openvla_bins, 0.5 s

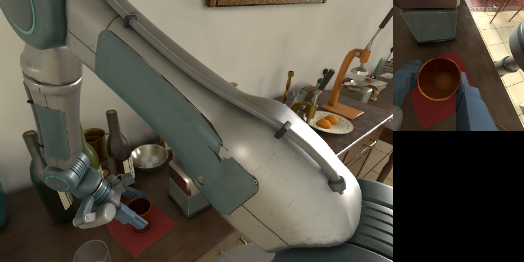R -154 252 647, 55 67 50, 11 54 -84, 72. Camera 616, 2 -85 -53

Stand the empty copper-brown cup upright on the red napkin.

128 127 128 128 128 128 255
